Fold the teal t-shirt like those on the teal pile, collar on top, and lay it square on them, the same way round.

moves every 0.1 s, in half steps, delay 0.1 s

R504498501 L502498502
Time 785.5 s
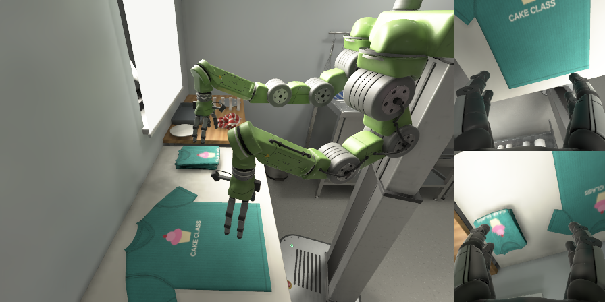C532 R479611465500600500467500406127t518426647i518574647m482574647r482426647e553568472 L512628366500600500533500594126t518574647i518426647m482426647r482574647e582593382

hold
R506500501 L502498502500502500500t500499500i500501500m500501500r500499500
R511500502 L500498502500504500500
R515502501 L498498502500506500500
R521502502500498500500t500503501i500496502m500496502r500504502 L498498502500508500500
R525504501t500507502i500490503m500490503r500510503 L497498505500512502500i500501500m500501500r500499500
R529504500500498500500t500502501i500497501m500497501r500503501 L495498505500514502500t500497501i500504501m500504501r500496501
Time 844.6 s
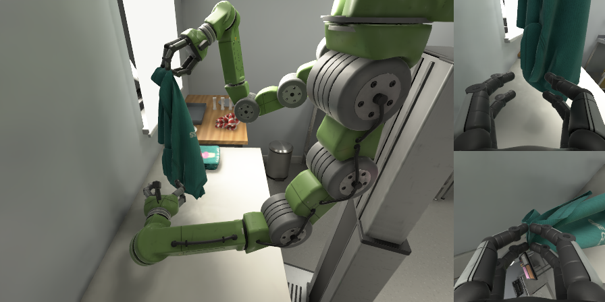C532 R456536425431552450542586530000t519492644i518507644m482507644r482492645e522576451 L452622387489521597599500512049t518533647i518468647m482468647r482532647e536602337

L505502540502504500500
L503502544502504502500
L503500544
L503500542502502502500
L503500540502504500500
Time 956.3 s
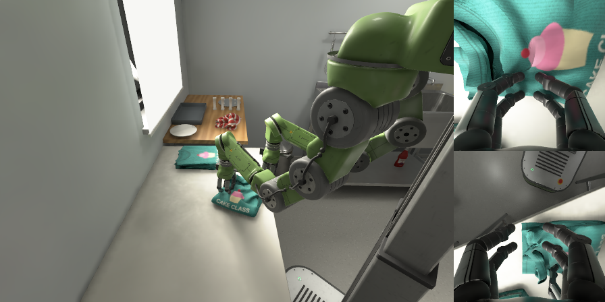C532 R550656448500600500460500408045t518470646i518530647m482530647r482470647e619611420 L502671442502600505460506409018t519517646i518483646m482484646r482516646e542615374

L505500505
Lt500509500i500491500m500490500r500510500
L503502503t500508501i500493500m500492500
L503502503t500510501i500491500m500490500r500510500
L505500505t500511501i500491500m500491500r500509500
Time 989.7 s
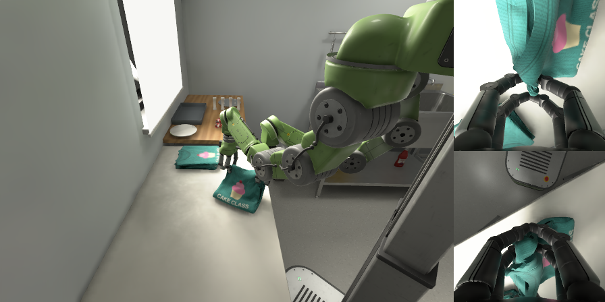C532 R542655436497600493453492412000t518496647i518505648m482511645r482490645e616612420 L503655459496600494453493412007t518513645i518490644m482496642r482505642e538601393

R500456500e498458500 L502454500e498456502
R502446498e496452501 L503446497e498452502
R502444498e496450501 L502446498e498450502
R502452500e498452500 L502454498e498452502
R502468500e500460500 L502468498e498458502
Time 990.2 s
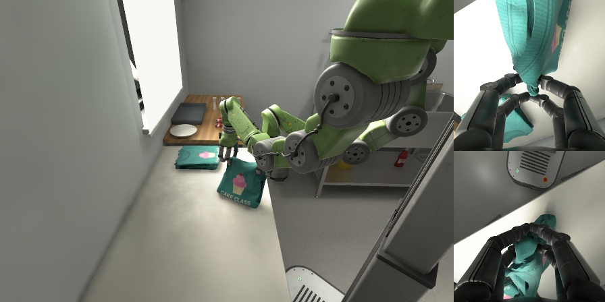C532 R542643436496600493453493412000t518496647i518505648m482511645r482490645e616603420 L503643459496600494453493412007t518513645i518490644m482496642r482505642e538592393

L502484498
hold
hold
hold
hold
hold
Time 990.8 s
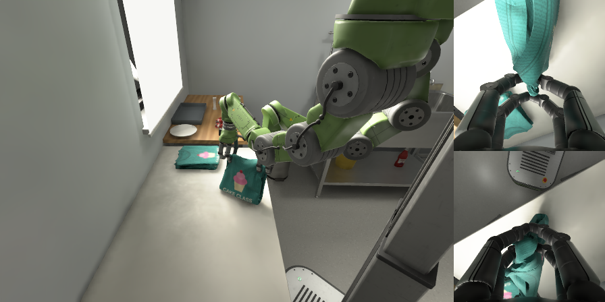C532 R543641437497600493453492412000t518496647i518505648m482511645r482490645e616598420 L503640459496600494453493412007t518513645i518490644m482496642r482505642e538587393

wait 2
R500496498502502500500 L500498500500504498500
R500494498504504499500 L500496498502506498500
R500490498503502497500 L500490498503504497500
R500486498503500497500 L499486496
R500482498505498497500 L499482496503498497500
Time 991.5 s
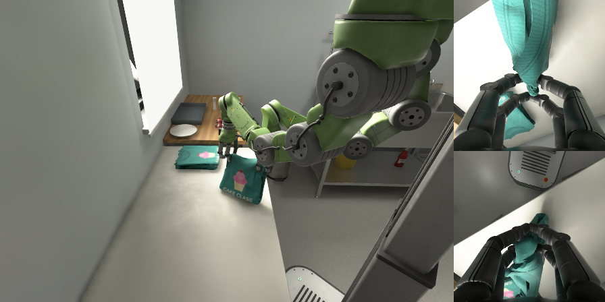C532 R542639437498600495451495413000t518496647i518505648m482510645r482490645e616597420 L503639459498600495451495413007t518513645i518490644m482496642r482505642e537587393

R500480500507498496500 L499478496505498497500
R502476500508496498500 L497474495509496496500
R500472502510494498500 L497472495510496498500
R500470502510494500500 L496472493510494500500r500470481
R501470504512494499500 L494468493511492502500
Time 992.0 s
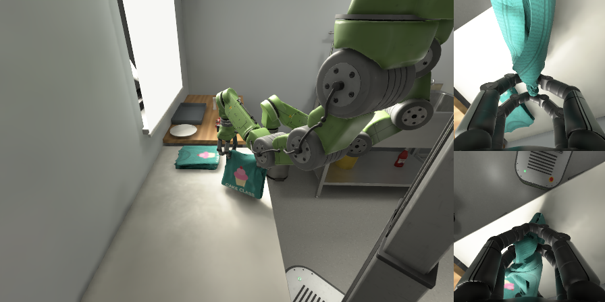C532 R542634437500600502454502411000t518496647i518505648m482510645r482490645e614594420 L502634459500600502453502412007t518513645i518489644m482496642r482505642e537587391

R503472503511492502500 L496470491511492502500i500536477
R503472503511490504500 L496472491511492502500m500530480r500470480
R503474505509490504500 L496474493509490504500
R503474505509490504500 L496476493509490504500
R504476507509488504500 L498478490507488505500
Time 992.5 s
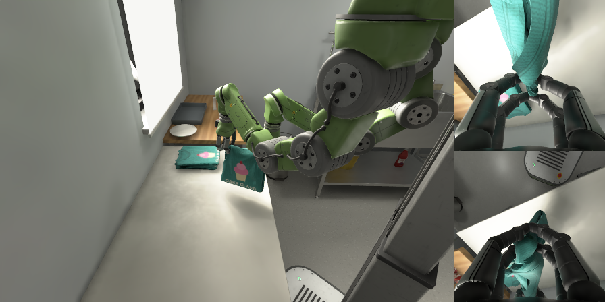C532 R542626439496599512461509408000t518496647i518505648m482510645r482490645e615591419 L500626457497599512461509408007t518513645i518489644m482495642r482505643e538589386

R504480507510486506500 L496478491508486507500
R503478512510486506500 L497478488508486507500
R505480511507484505500 L497478488508484507500
R505480513507482505500 L497480486507482505500
R505482513508482507500 L497482486507482505500
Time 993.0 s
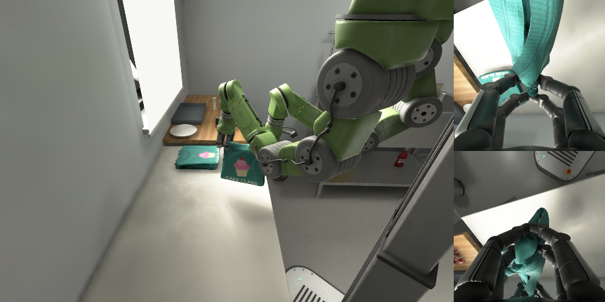C532 R543621442490598517474514405000t518496647i518505648m482510645r482490645e618591418 L499621454490598517473514405007t517513645i518489644m482495642r482505643e540590382

R503482516510480506500 L495482485507480505500
R504482518507480505500t500529480 L496482482507478505500
R504484518507478503500 L498482482507478505500
R502484518507478503500 L501484484507478503500
R502484518509478502500 L501486484507478503500
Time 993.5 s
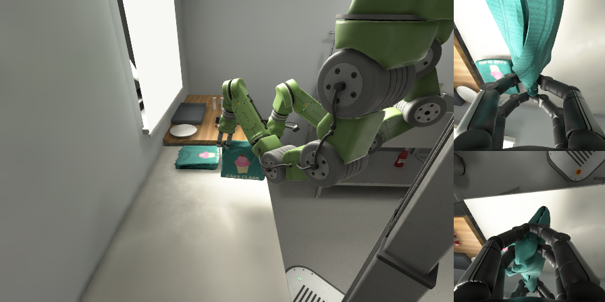C532 R543617447483596521489519402000t518496647i518505648m482510645r482490645e621591418 L498617451483596521488519403007t517512645i518489644m482495642r482505643e542591378

R502486518509478502500 L500488482507476503500
R502488518509476502500 L502488481506476501500
R502488518508476500500 L504488481508476500500
R500488520508476498500m500464476 L504488481508476498500
R498488519510476498500 L506490480508476498500
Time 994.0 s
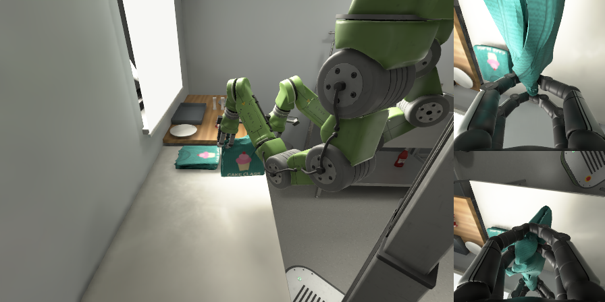C532 R543614452478595523511526404000t518496647i518505648m482510645r482490645e622590418 L498614446478595523511526404007t517512645i518489644m482495642r482505643e544593373

R496490521510474498500 L506490480508474498500
R496490521510474498500 L506490478510474498500t502473485e508510482
R496490519510474498500 L507492478509474496500e508508482
R496492519510476498500 L508494480507474496500e508506482
R495492515508478498500 L508494482507476496500e509502484
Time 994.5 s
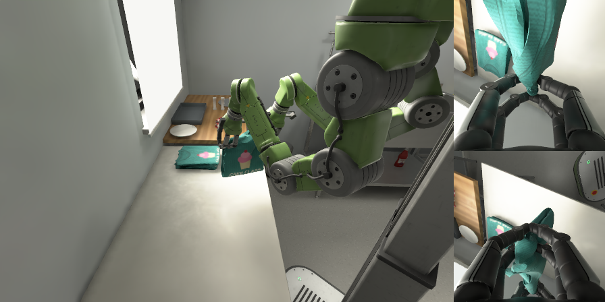C532 R542612458475593525531533411000t518496647i518505648m482510645r482490645e622590419 L499612442475593525530532410007t517512645i518490644m482495642r482505643e546594369

R495496513507480496500 L509494486505480497500e508504488
R496496511505484497500 L508496488505484497500
R496496509506488499500 L506496490503488497500
R497496505504492499500 L505498493504492499500i500536477
R500498502502494500500 L503498495502494500500
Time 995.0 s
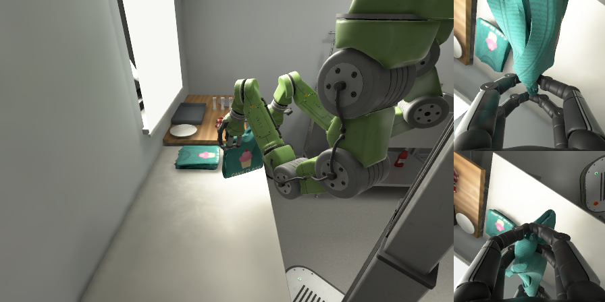C532 R540611461473593526545536418000t518496647i518505648m482510645r482490645e620589420 L500611439473593526544536418006t517512645i518490644m482495642r482505643e549595366

hold
hold
hold
hold
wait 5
B501499501
